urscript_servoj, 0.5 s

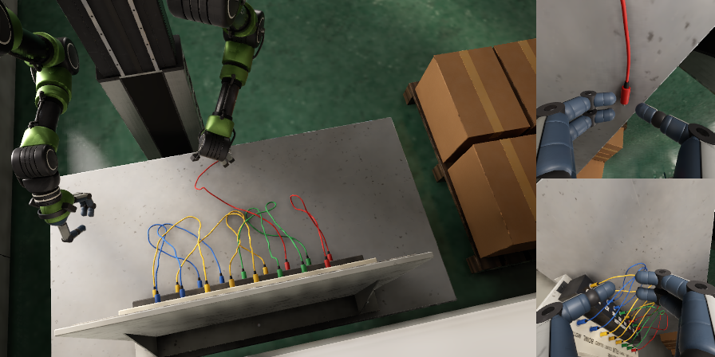R joints 3 -35 141 0 -63 -158, 319 -200 1064, 9 24 -97, -94 34 -1, 24, tips 0 -21 129, 12 20 131, -12 20 130. L joints -26 -39 113 24 -108 55, 101 186 886, -7 20 -98, -91 -41 -2, 24, tips 0 21 129, 12 -20 131, -12 -20 131. Torso joints 807. Base. Camera 724 216 2153, -37 7 -93, 19 98 0
servoj([0.0565, -0.6190, 2.4672, 0.0022, -1.1048, -2.7575]) # right
rq_move(207) # right
set_thumb([0.000, -0.021, 0.129]) # right
set_index([0.012, 0.020, 0.131]) # right
set_middle([-0.012, 0.020, 0.130]) # right
servoj([-0.4579, -0.6785, 1.9788, 0.4160, -1.8792, 0.9684]) # left
rq_move(207) # left
set_thumb([0.000, 0.021, 0.129]) # left
set_index([0.012, -0.020, 0.131]) # left
set_middle([-0.012, -0.020, 0.131]) # left
set_torso([0.807])
set_base([0.000, 0.000, 0.0000])

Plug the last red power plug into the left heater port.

rq_move(206) # right
set_thumb([0.000, -0.022, 0.129]) # right
servoj([-0.4429, -0.6238, 1.8416, 0.4018, -1.8294, 0.9233]) # left
set_thumb([0.000, 0.020, 0.130]) # left
set_base([0.000, 0.000, -0.0004])
